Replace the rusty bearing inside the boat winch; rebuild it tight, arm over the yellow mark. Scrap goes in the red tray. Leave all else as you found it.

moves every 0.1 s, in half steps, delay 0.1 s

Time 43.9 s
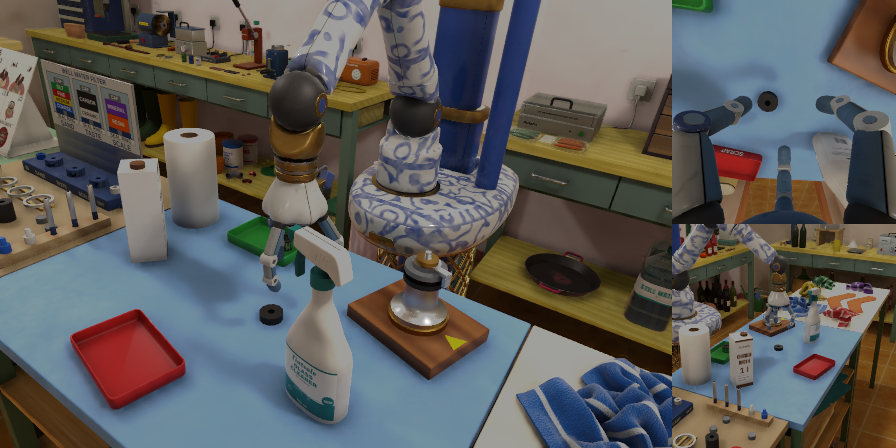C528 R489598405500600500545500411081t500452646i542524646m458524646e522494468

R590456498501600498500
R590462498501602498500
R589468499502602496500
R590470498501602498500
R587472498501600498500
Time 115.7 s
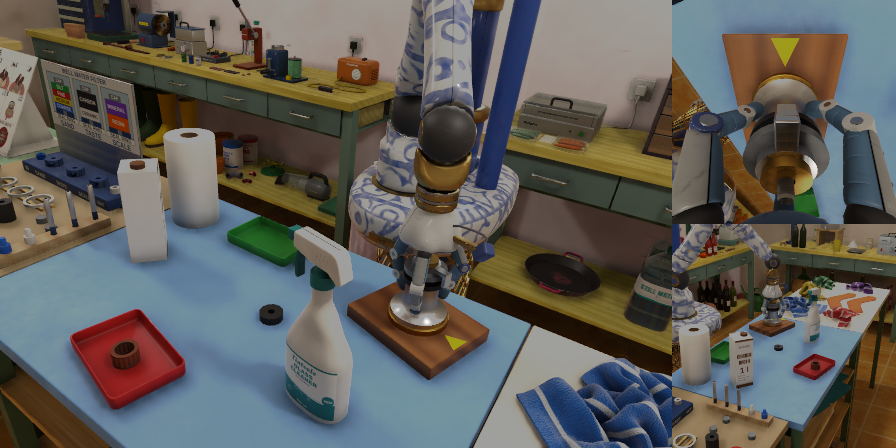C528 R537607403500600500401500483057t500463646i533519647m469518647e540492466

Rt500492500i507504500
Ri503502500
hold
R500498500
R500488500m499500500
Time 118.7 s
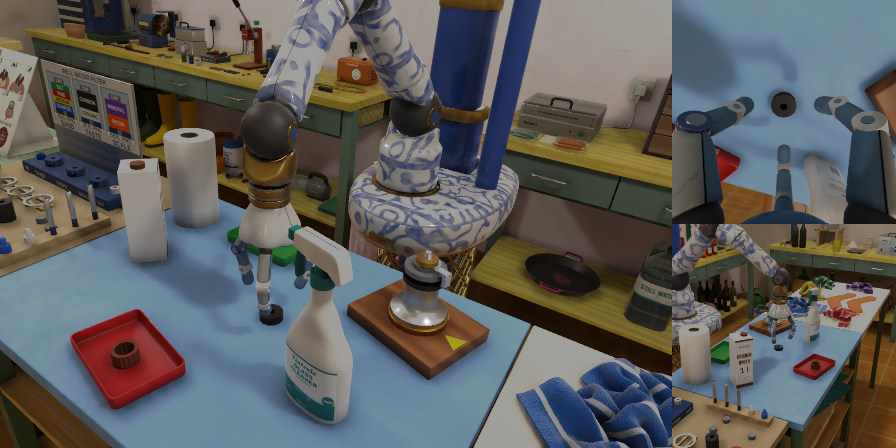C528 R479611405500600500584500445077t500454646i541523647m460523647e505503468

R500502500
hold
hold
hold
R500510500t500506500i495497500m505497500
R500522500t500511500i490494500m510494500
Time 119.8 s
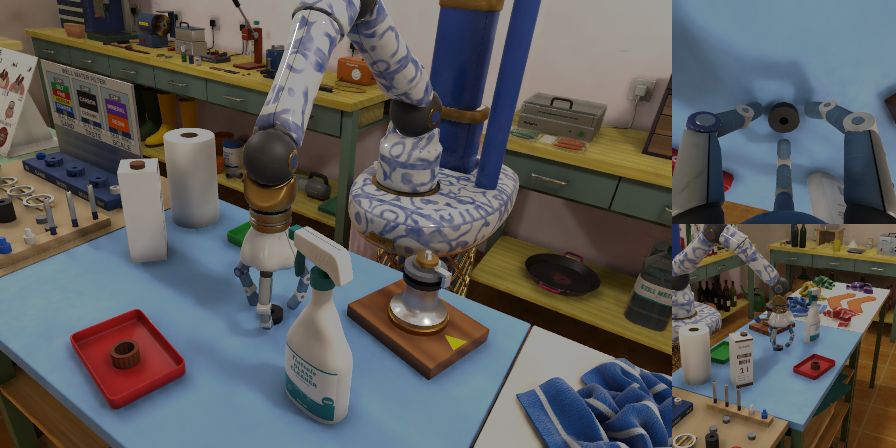C528 R479621405500600500584500445045t500469645i526515645m474515645e503507464

Rt500498502i503501502m497502502
Rm497501501
hold
Rt500502501i499499501m501499501
Rt500505500i496498500m504498500
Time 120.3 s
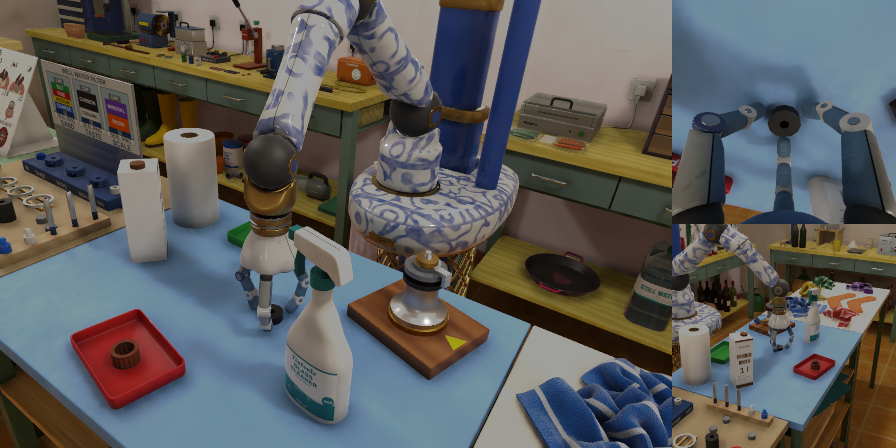C528 R479621406500600500584500445049t500467647i528516647m472516646e503507464

Rt500506500m504498500
Rt500506500i495498500m504498500
Rt500506500i496498500m504498500
Rt500506500i496498500m504498500
Rt500502500i499499500m501500500
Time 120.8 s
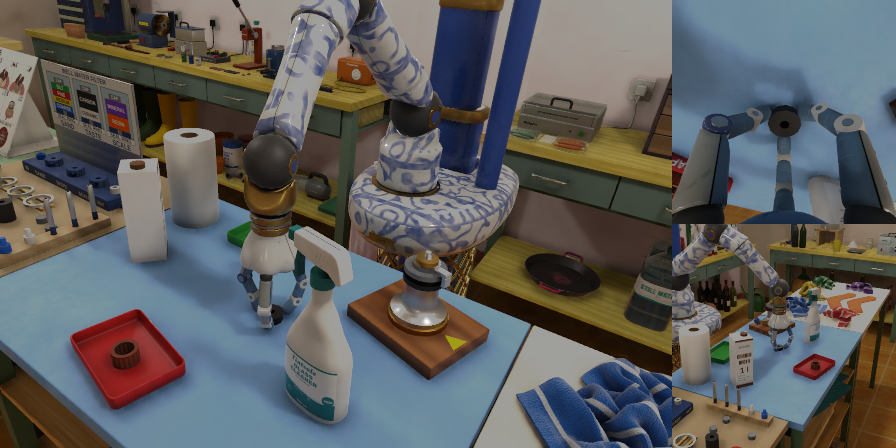C528 R479621406500600500584500445036t500475647i523514647m477514647e503507464

Rt500513494i483490492m516490492
Rt500525486i469481479m531482480
Rt500534478i460476467m540477468
R500496500t500532480i462477469m539478470
R500486500
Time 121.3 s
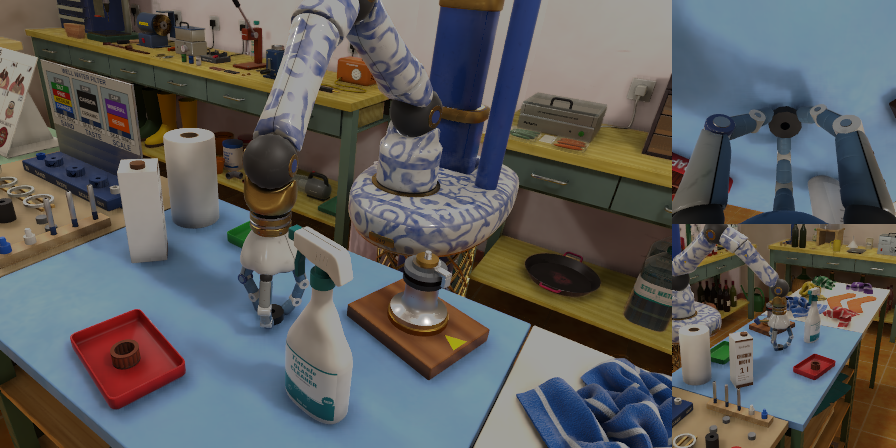C528 R479621406500600500584500445031t500479646i520513645m478513646e503507464

R501474498500498500500
R507450499500490500500i463476470
R518428500500480500500
R541412499500460500500
R563406497500438500500
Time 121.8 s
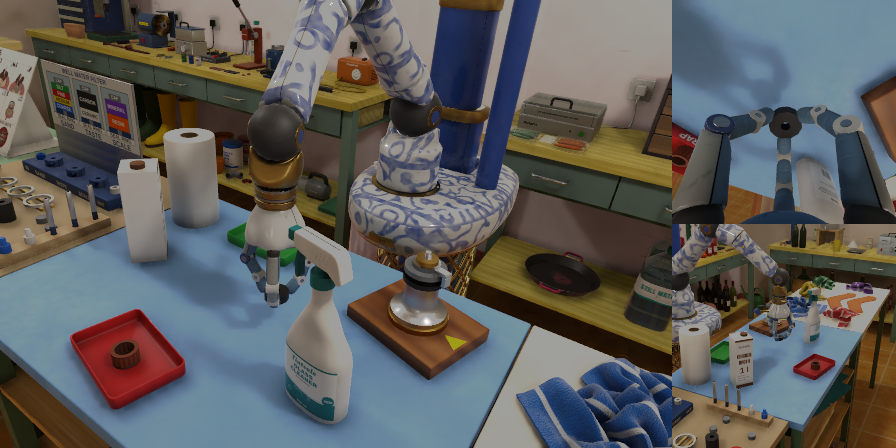C528 R481608405500600500589500455031t500479645i520513645m478513646e505502468

R581414497500418500500
R593428499500404500500
R598442498500398500500
R598452498500398500500
R598460498500400500500
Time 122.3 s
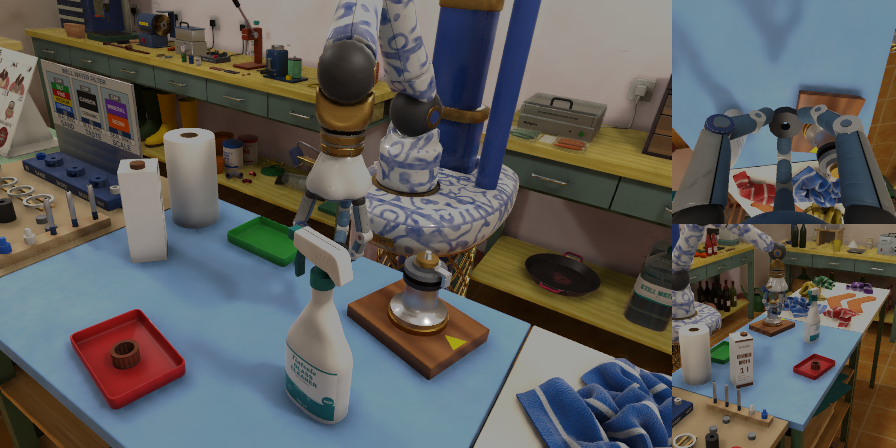C528 R507587404499600499590501543031t500479645i520514645m478513646e517491478

R598466498501400498500
R596472499503402499500
R591480498500406500500
R578492498498420499500e497504494
R559502500501440498500t500530482m540479470
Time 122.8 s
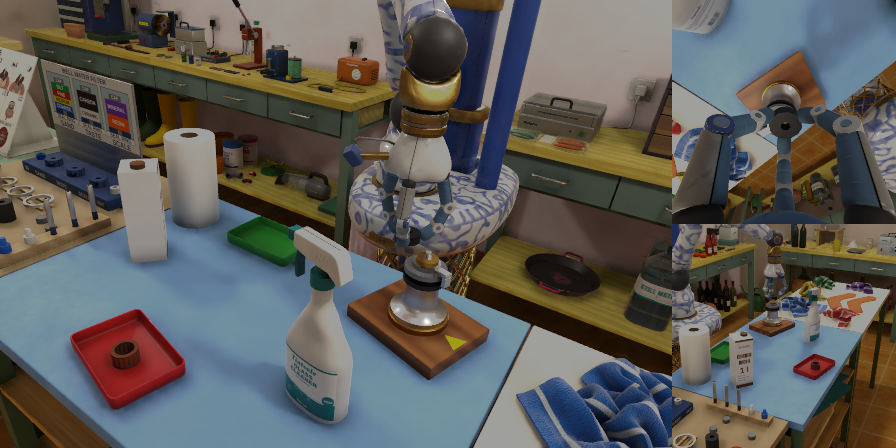C528 R532581403499600499525501597031t500479645i520514645m478513646e520489479

R535514498501464498500
R519518499500482500500
R506512501
R502504501499498497500
hold
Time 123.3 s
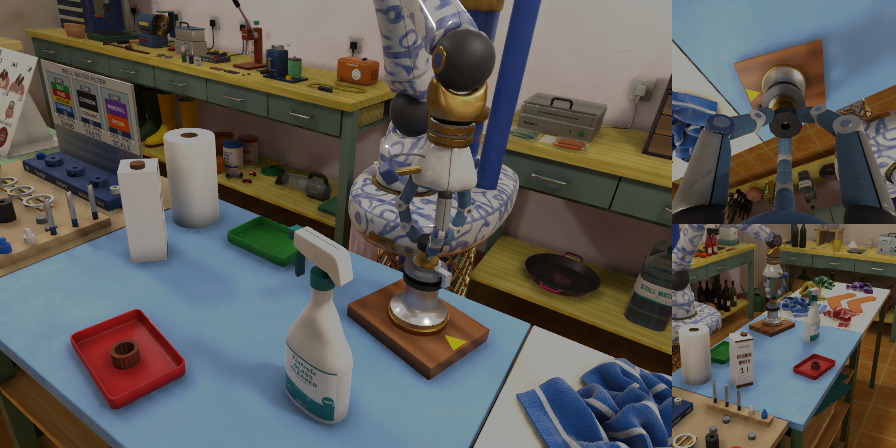C528 R537584403500600500507500600031t500479645i520513646m479513646e519491476

hold
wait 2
R498500499
hold
R498500499
hold
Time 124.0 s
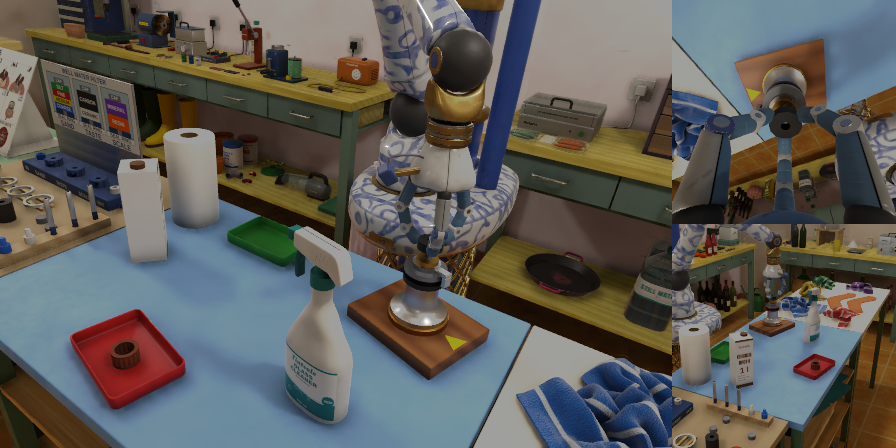C528 R537584403501600500507500600031t500479645i520513646m479513646e518491476

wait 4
R500500500
R499502497
hold
R501504498
R500506500
R500508500
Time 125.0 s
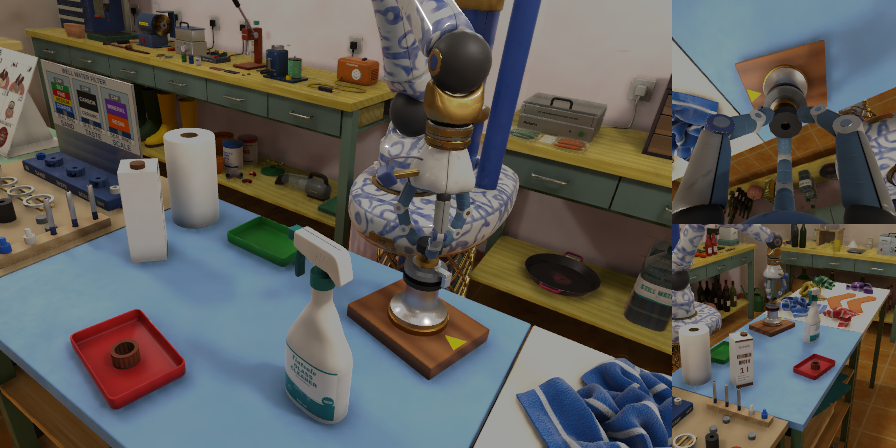C528 R537585402501600500507500600031t500479645i520513646m479513646e518492476

R500506500
R500506500
hold
hold
hold
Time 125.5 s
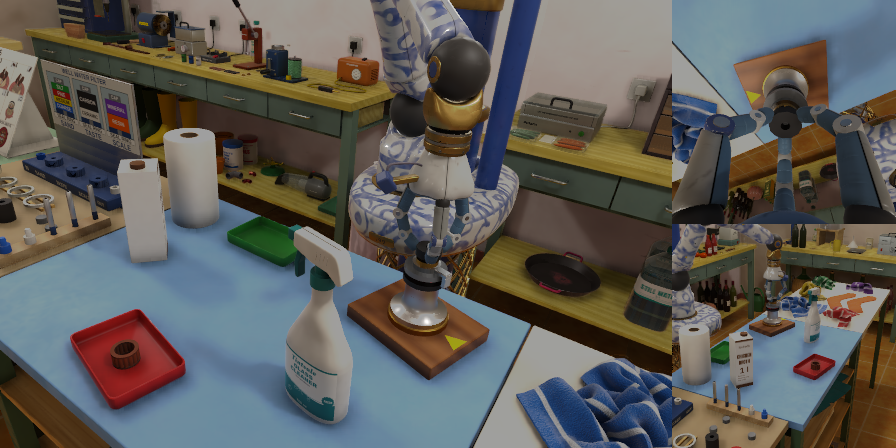C528 R537587402501600500507500600031t500479646i521513645m479513645e518492475

R499500502500544500500
R499502502502588501500
R499502502502604501500
R498502504500606500500
R498502504500608500500
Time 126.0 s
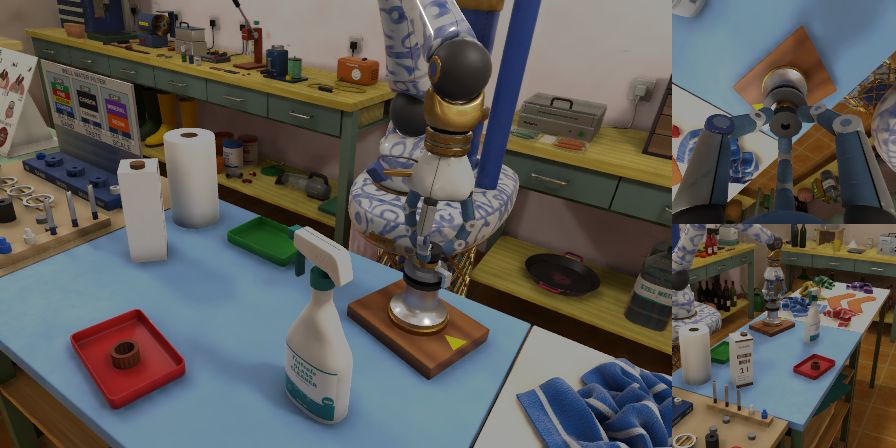C528 R536587402500600500562500578031t500479646i521513645m479514645e523490475

R498502504500608500500
R498502504500606500500
R498502504501606498500
R500502504501606498500
R500502504502606501500
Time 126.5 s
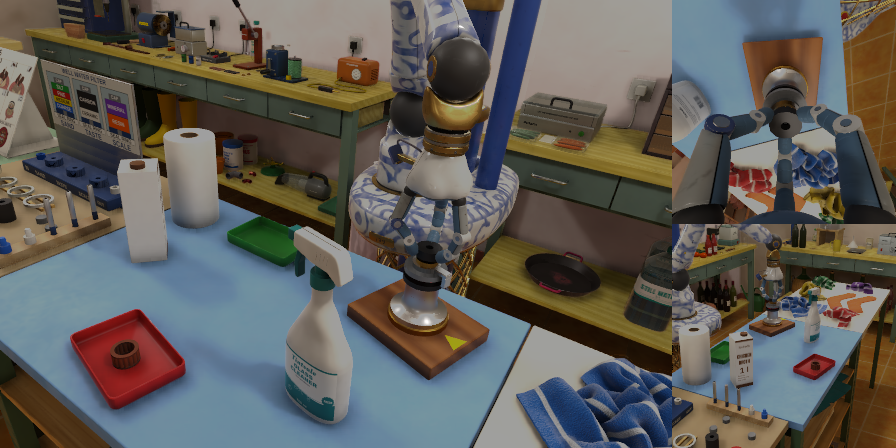C528 R536587403500600500600500491031t500479645i521513646m479514645e530488476

R500502504502606501500
R501502503501606498500
R501502503501606498500m539477469
R503502504500606500500
R503502504502606501500
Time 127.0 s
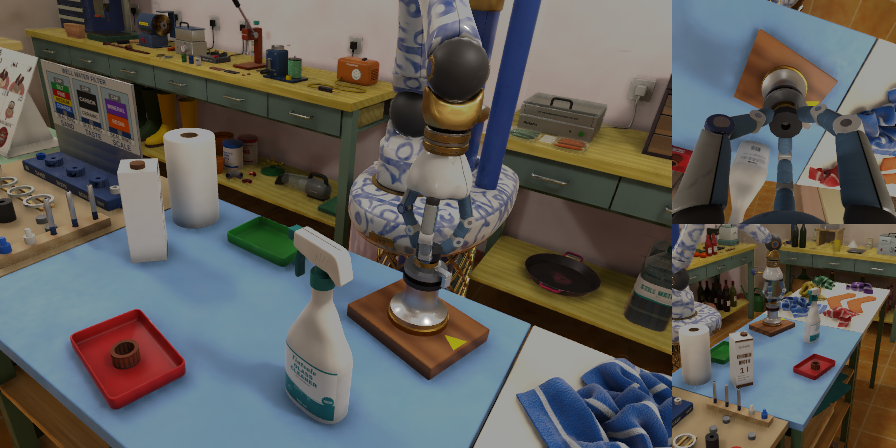C528 R536587403500600500547500412031t500479645i521513646m479514645e535487476

R501502503501606498500
R502502501501606498500
R502502501501606498500
R502502501501606498500
R502502501500606500500
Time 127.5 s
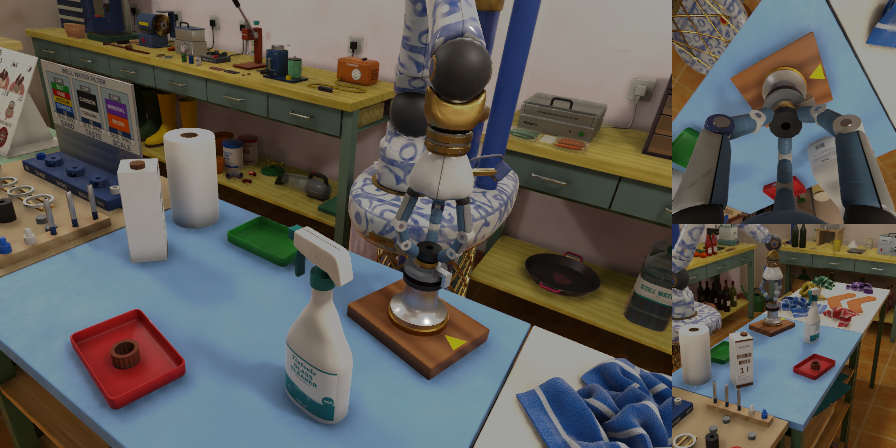C528 R537587403500600500453500412031t500479646i521513646m479514645e538487476

R502502501502606501500
R503502499501606498500i461478469
R501502498501606498500
R500502500501606498500
R500502500500606500500
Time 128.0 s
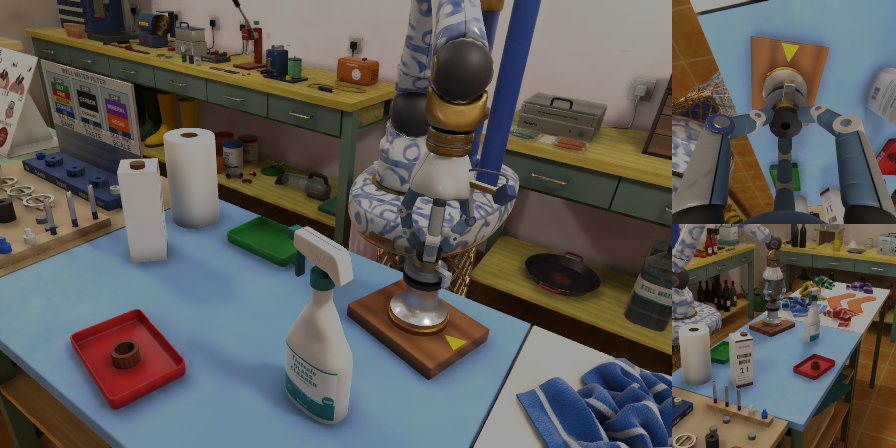C528 R537587403500600500402500481031t500479646i521513646m479513645e541487475

R500502500500606500500
R498502499500604500500
R498502499501606498500
R498502499501606498500
R498502499500602500500
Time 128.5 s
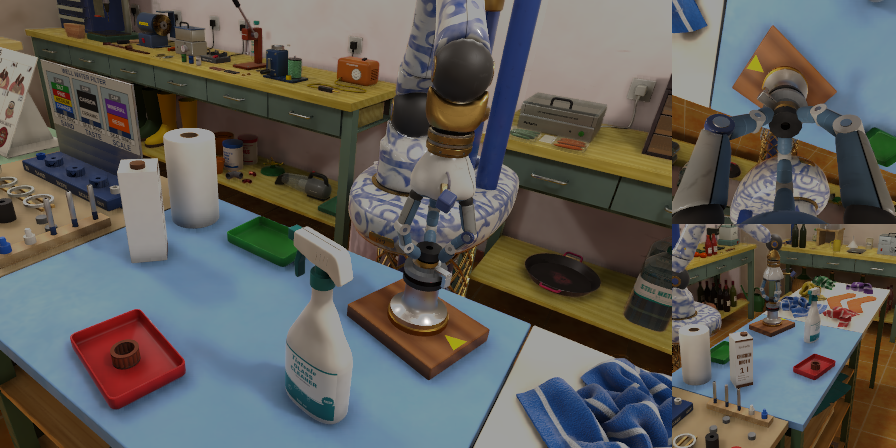C528 R537587402500600500437500578031t500478646i521513645m479513645e545487474

R498502499500580500500
R497502501500556500500
R499502502500544500500
R499504502500542500500
R497504501500538500500e532504494
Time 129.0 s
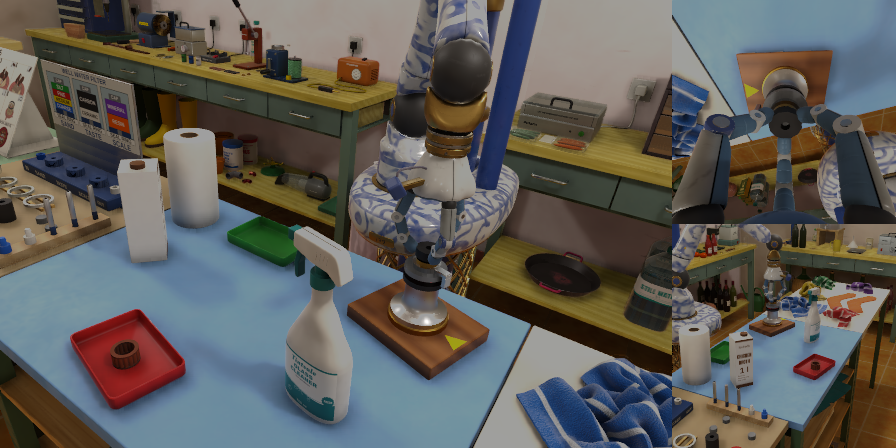C528 R537587402500600500495500600031t500478646i520513645m479513645e547487474

R498504499500524500500
R500502500
hold
hold
R499502502t500516492i478487488m522488488
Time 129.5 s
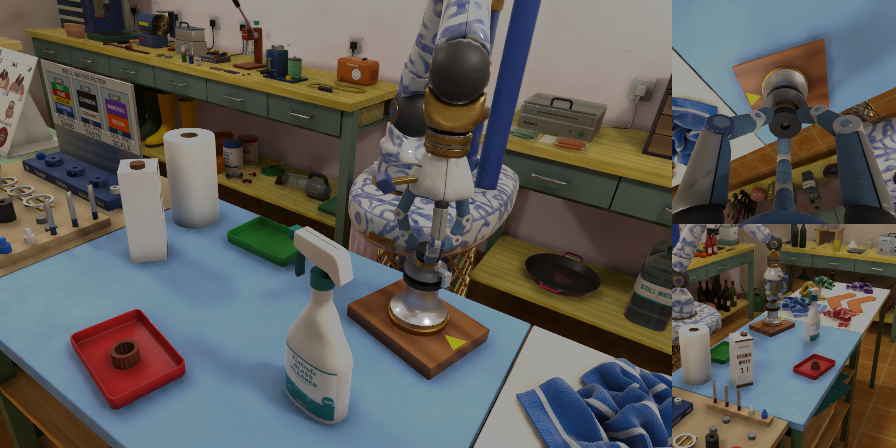C528 R537587402500600500510500600031t500478646i520513645m479513645e551487474

R500500504t500499500i499500500m501500500
R500500504500498500500i501500500m500501500
R501500503500490500500t500499500i501501500m499501500
R501500503500452500500i501501500m499502500
R499500502500414500500t500499499i502502500m499502500
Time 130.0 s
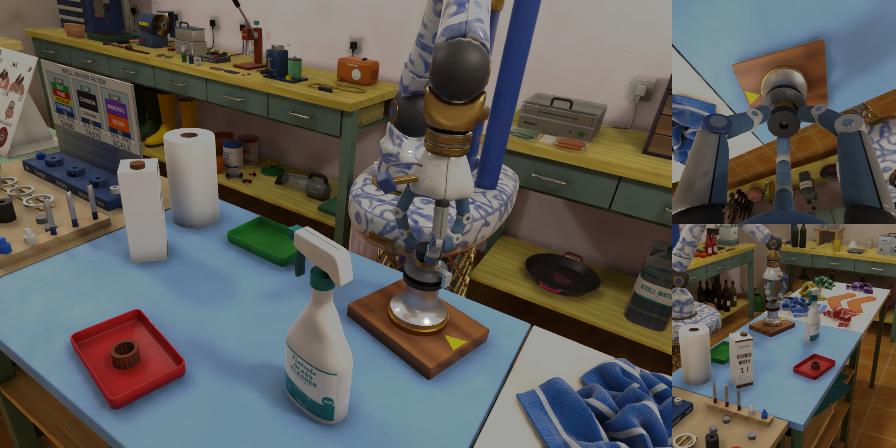C528 R537587403500600500495500600037t500474646i522514646m476513646e550487475

R500500500499398502500t500498499i503502500m498502500
R502500501499394502500i502501500m499501500
R499500502500394500500
R498500499500394500500t500498500
R500498500500394500500i501500500m499500500
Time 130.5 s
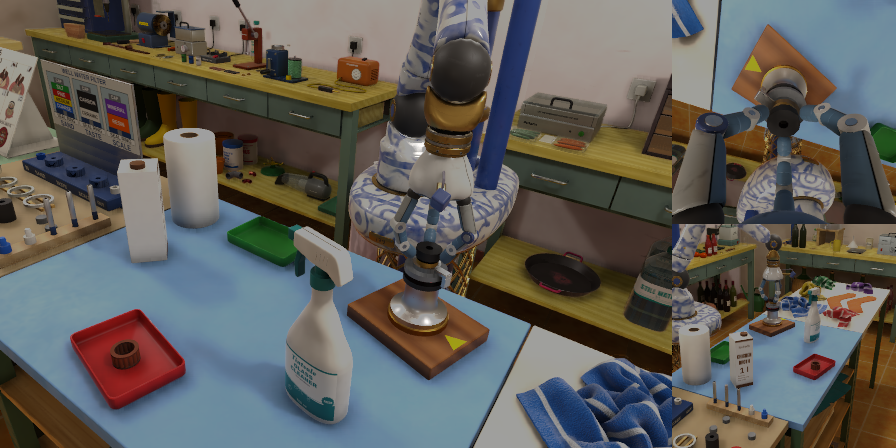C528 R537587403500600500415500552041t500472646i524515646m475515646e547487475

R502498501500394500500
R500500500500396500500t500499501i502500501
R498500499500396500500t500499501m499501501
R500498500498394499500t500499501
R500498500498394499500i501500500
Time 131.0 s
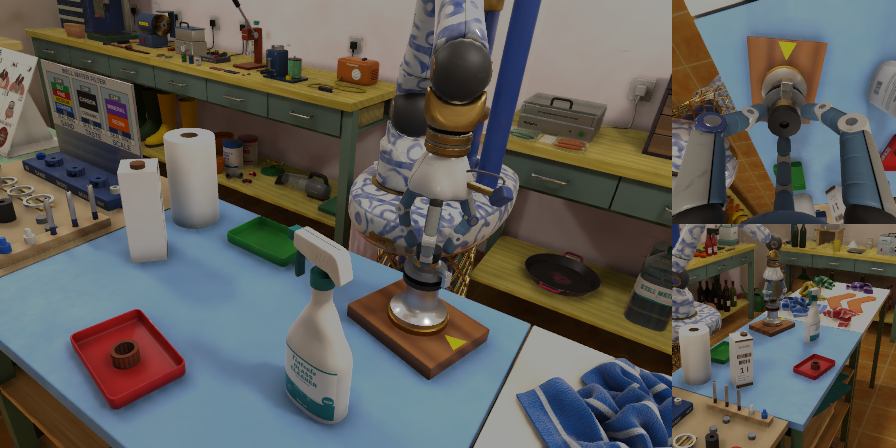C528 R537587403500600500409500458045t500470647i526515647m473515647e543487475

R500500500500396500500t500499500
R500500500500396500500
R500500500500394500500
R500500500499394502500
R500500500499394502500
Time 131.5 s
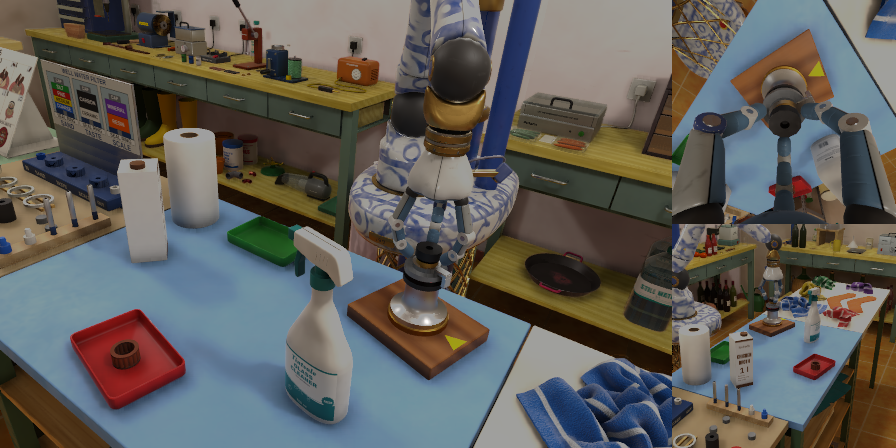C528 R537587403500600500485500401046t500469647i527515647m473516647e540487475

R500498500500394500500
R500500500500396500500
R500500500500396500500e496500500
R499500502500394500500
R500500500500394500500
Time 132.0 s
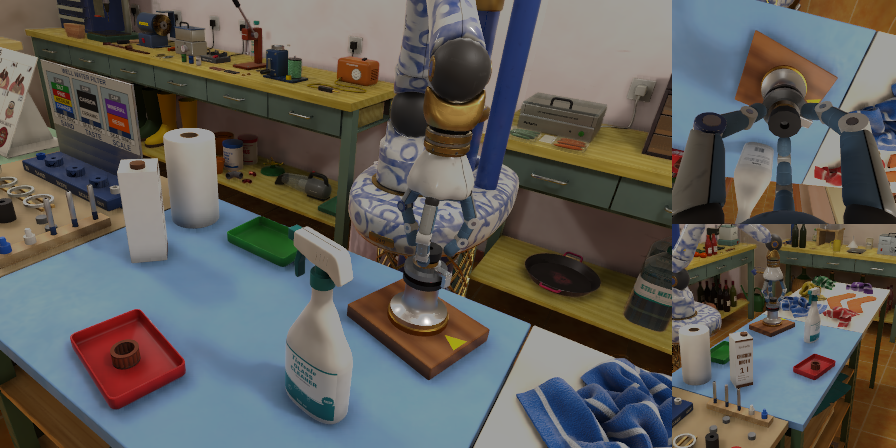C528 R537587403500600500574500433046t500469647i527515647m473516647e538487476

R500500500499396502500
R500498500499396502500
R500498500500394500500
R500500500500394500500
R500500500500394500500
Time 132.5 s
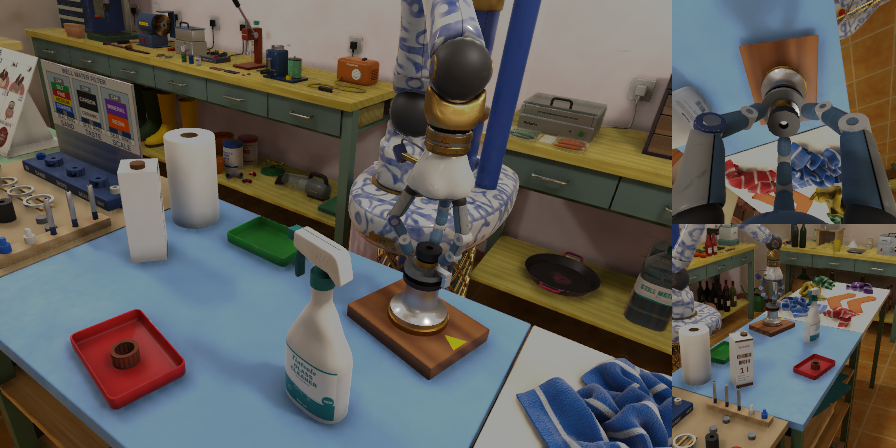C528 R537587403500600500597500524046t500469647i527515647m473516647e534487476

R499500502500394500500
R500500500498396499500
R500500500497396501500
R500500500499394502500
R499500502500402500500
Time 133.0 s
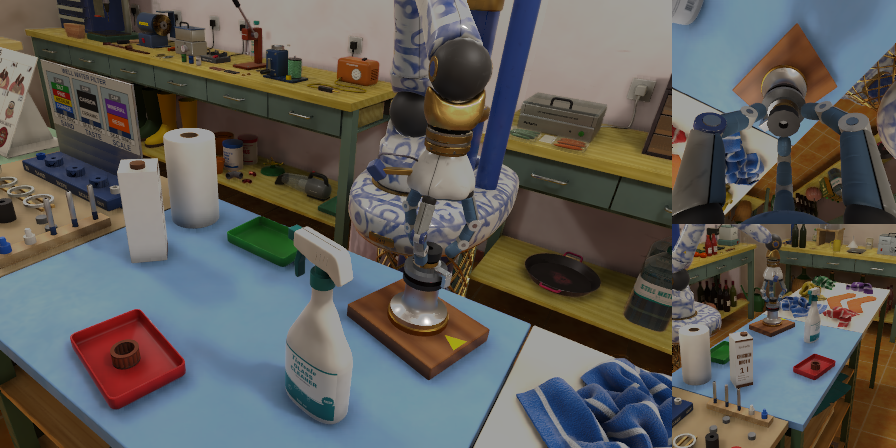C528 R537587403500600500543500590046t500469647i527515647m473516647e530488476

R500498500500438500500
R500498500
hold
hold
Rt500503500i498499500m503498500
Rt500505500i496498500m505497500
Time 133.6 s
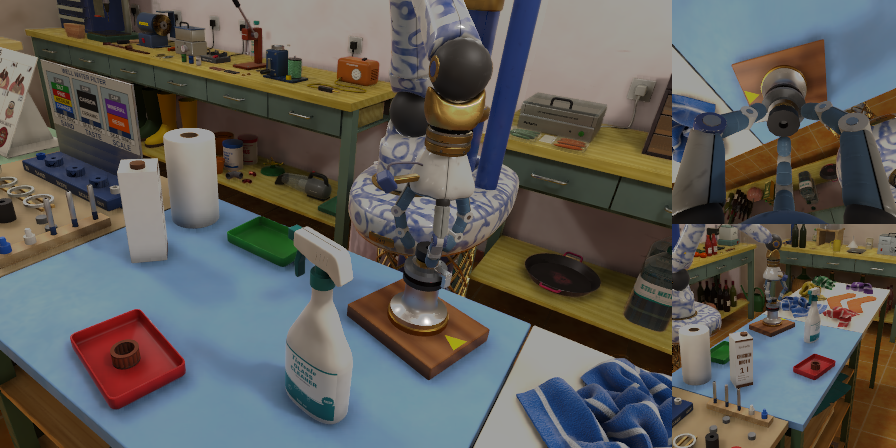C528 R537587403500600500507500600046t500469647i527515647m473516647e528488476

Rt500505500i496498500
R500500500500502500500t500505500i496498500m505497500
R500500500500504500500t500501500i496498500m505497500
R499500502500510500500i496498500m501499500
R499500502500546500500t500513495i485491493m516490492
